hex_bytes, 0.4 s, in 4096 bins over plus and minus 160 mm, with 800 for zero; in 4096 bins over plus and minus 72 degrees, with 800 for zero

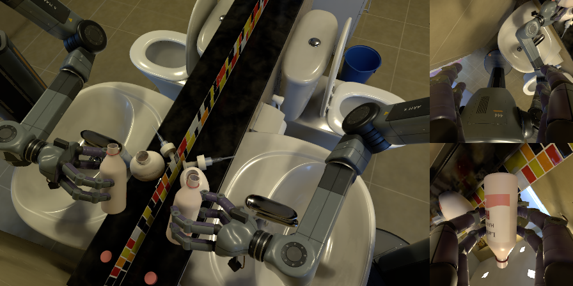R -98 724 214, -85 26 46, -52 -56 -64, 54, tips 22 -36 175, 22 37 176, -22 36 175, -22 -37 175. L 298 334 7, 0 100 0, -37 0 93, 151, tips 22 88 176, 22 -88 176, -22 -88 176, -22 88 176. Camera 856, -4 88 48, 100 4 0

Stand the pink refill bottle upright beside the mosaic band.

7C66AF5378017C85DFBED800800800800800800800800800800800800800800800800800800000800800800800800800800800800800800800
